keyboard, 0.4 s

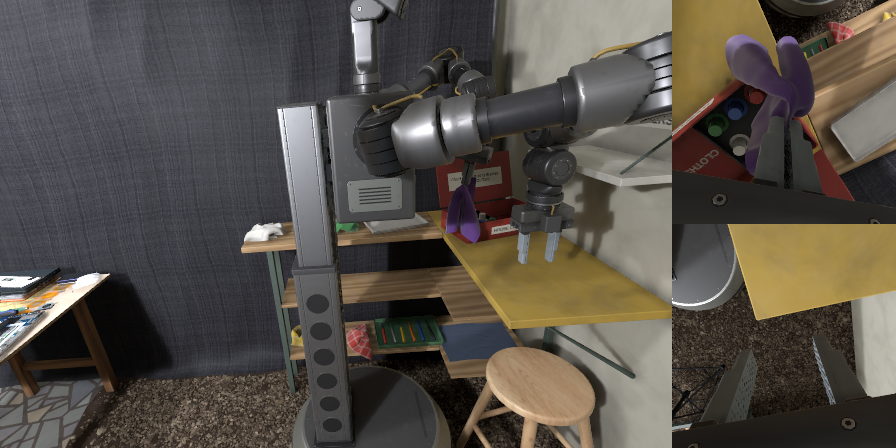R 422 386 706, 0 100 0, 100 0 1, 50. L 415 318 1149, -14 98 11, -78 -18 59, 3. Base. Camera 548, -3 36 93, 100 8 0

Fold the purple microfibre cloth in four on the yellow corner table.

L> z3
